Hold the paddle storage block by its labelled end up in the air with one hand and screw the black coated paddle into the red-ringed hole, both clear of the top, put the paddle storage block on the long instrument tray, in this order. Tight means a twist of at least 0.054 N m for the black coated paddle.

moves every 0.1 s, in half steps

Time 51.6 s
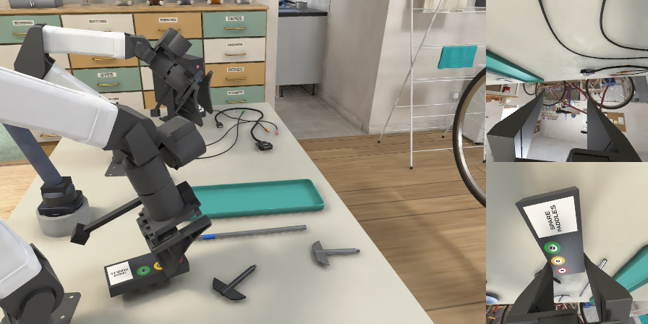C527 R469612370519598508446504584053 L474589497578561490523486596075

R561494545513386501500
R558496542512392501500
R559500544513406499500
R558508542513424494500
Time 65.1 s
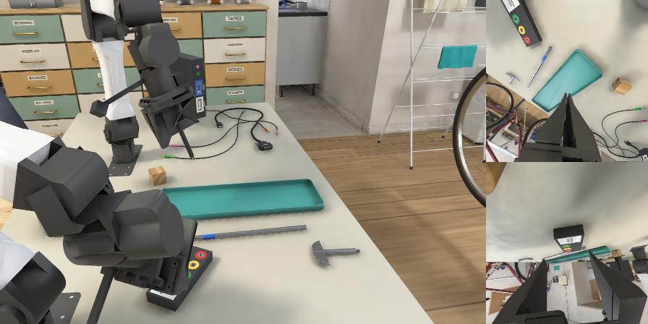C527 R471608359521570568406495534074 L461577419536593495442527577003

R512564523504510498500
R503568521502508504500
R495564513501506506500
R493548505498504505500
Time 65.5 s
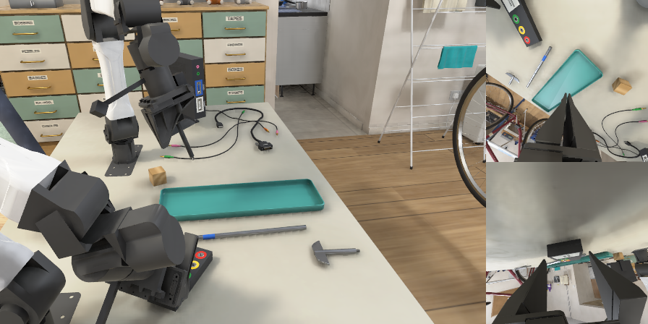C527 R470616363520569569407492535074 L461577419536593495442527577003

R496532500497504503500
R499520498
hold
hold
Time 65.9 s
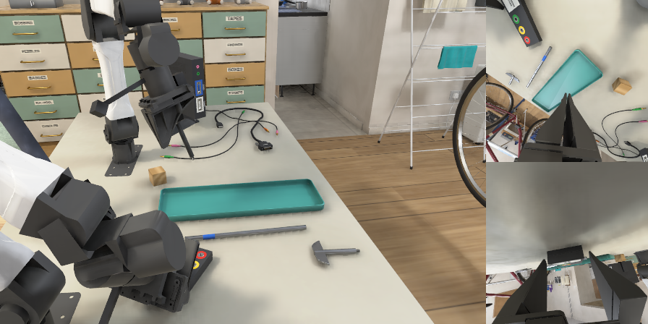C527 R470618363521569569407492536074 L461577419536593495442527577003

R497512499498502501460
R495512498499500503460
R495510498499500503460
R495510498499500503490
R495512498497500503490
R495510498497500503490
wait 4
R499480503499496498500
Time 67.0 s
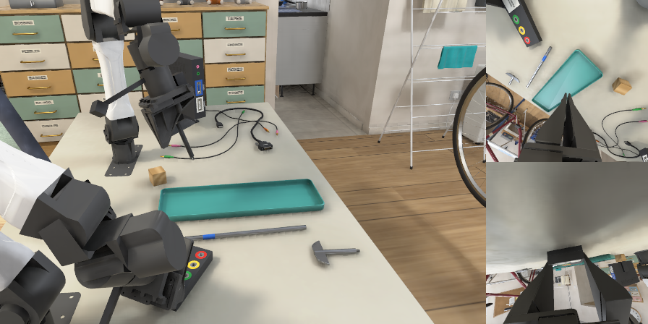C527 R470618363521569569407492536053 L461577419536593495442527577003

R502448505498492495500
R507424512490480493500
R518402521483466492500
R538386536478446484500
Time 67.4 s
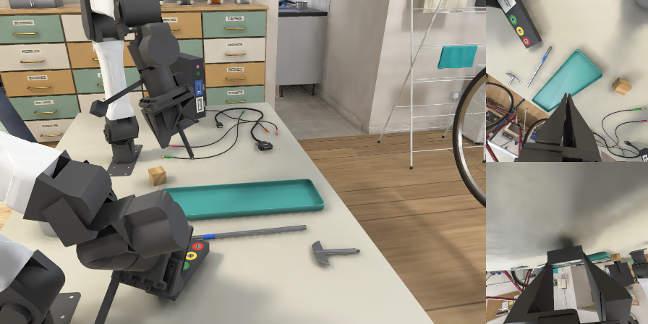C527 R471611364517572568405495529053 L461577419536593495442527577003

R550386548470430481500
R553400555463418479500
R557412560460412478500
R562424562458408475500
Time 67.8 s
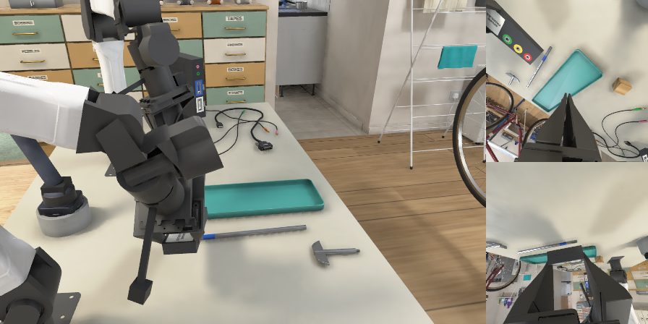C527 R478597372501580560400505495053 L461577419536593495442527577003

R568436564458408475500 L499492487496504500500
R570450565460410474500 L502488471483506492500
R567464569465416474500 L507486451468508486500
R556478572472430477500 L506488438454510479500
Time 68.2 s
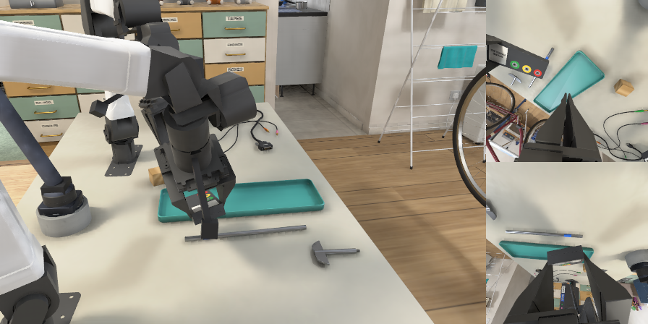C527 R487590382489589544410510458053 L461577418538592491443530576003

R541490569480446480500 L500496436446512478500
R521504558487464486500 L492504451453512482500
R506514543492480492500 L489506465463512486500
R502512530497492497500 L491504474
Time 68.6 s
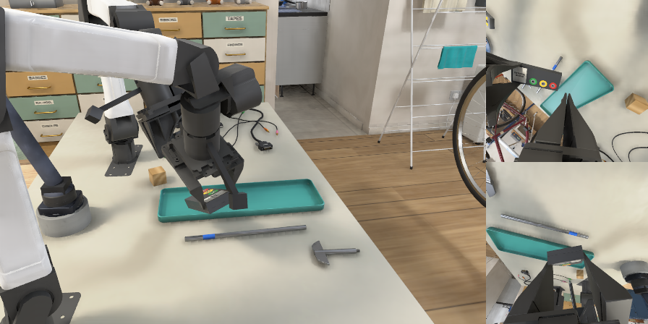C527 R489591389486593535419510442053 L460580415542588476448545573003

R504506520
hold
hold
hold
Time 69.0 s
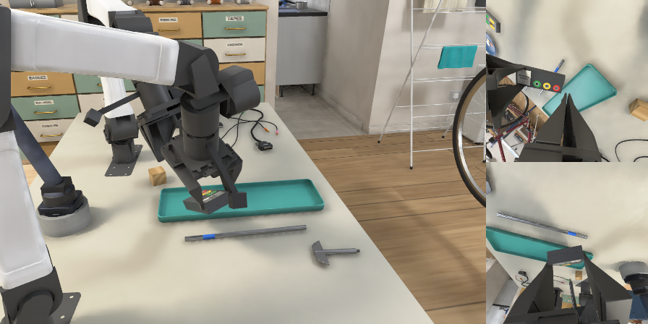C527 R489592390485593534420509441053 L460581413543586473449548572003

hold
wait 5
L504504485495506498500
L514514476495508498500
L525516463494512496500
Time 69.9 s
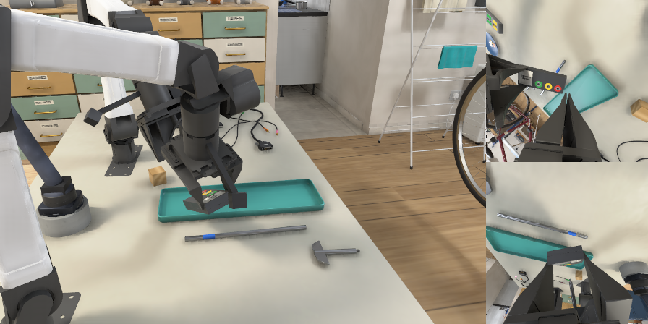C527 R489592390485593534420509441053 L460581413543585472450549571003

L536514452491512495500
L539516450493512494500
L539508454
L531498462491508495500
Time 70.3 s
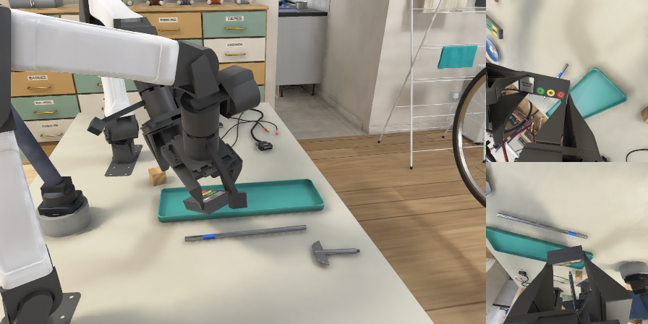C527 R489592390485593534420509441053 L463585409542586470453549573003

L526490469491506495500
hold
hold
hold
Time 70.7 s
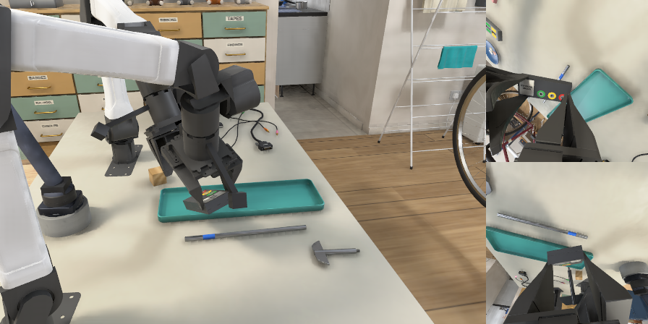C527 R489592390485593534420509441053 L465586408542586470454549574003

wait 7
L520480480493500494500
L522480481494498496500
L522484481
L521488484
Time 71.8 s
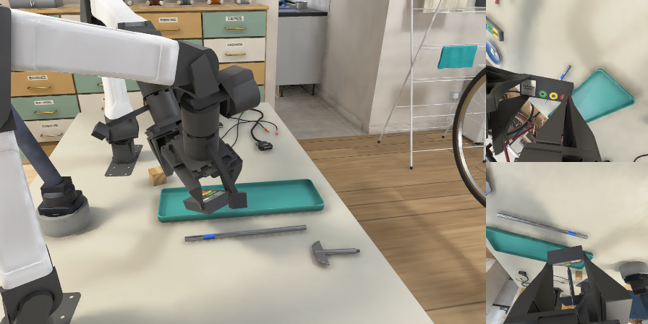C527 R489592390485593534420509441053 L465586407542585469454549574003

L518492486497498497500
L516496486
L515498485497500499500
L515498485
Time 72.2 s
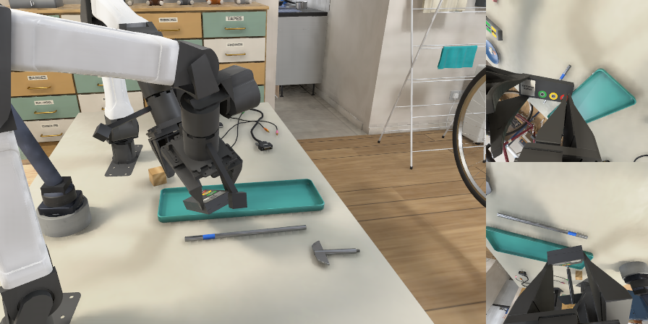C527 R489592390485593534420509441053 L466587407542586470454548574003

L515496485
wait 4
R510498513
hold
hold
L508494499514540483500
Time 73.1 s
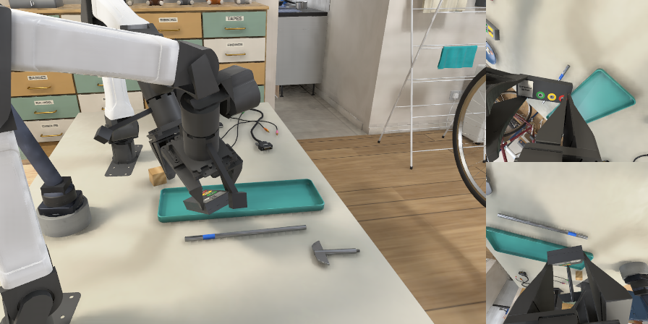C527 R489592390485593534420509441053 L466588407541586471453547575003

L504500514534580468500
L507506530552620455500
L510508543567648444500
L522506549574664439500
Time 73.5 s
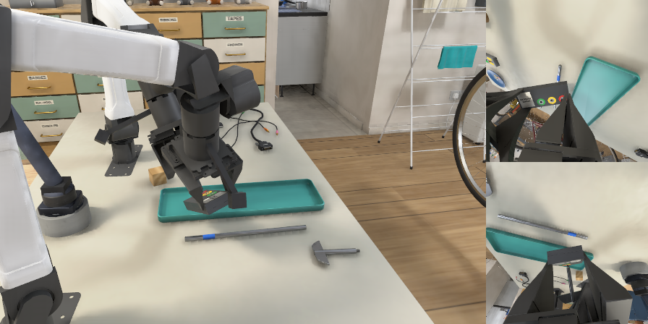C527 R489592390486593534419509442053 L465590412541587472493534594003

L532500554578674435500
L544492551580678434500
R511498515505498496500 L557484545582680433500
L568476536582682433500
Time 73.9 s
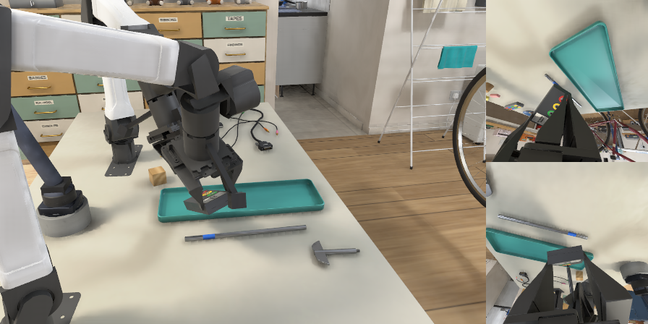C527 R489592390486593534419509442053 L467592420541587472560497580003

L575466526582684433500
L577450516581684431500
L575434506583684431500
L570426491583684431500
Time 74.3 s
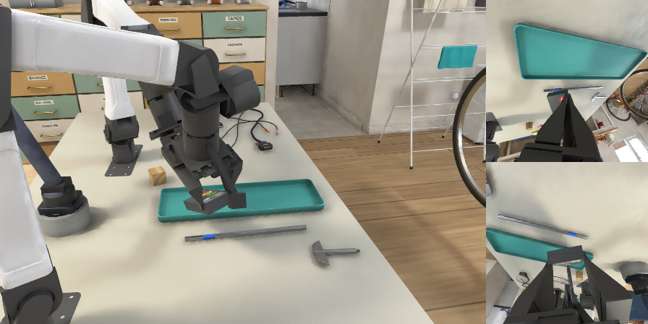C527 R489592390486593534419509442053 L475590425541587472591461514003

L565420478581680431500
L554422470573664437500
L542426466562640447500
L529436467543604459500
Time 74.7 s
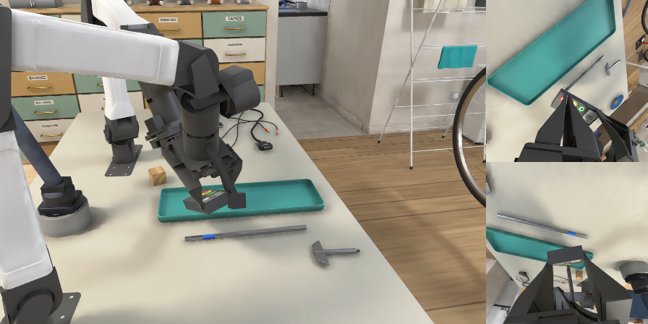C527 R489592390485593534419509442053 L481585423542586472566450444003

hold
L511452480513544479500
hold
hold
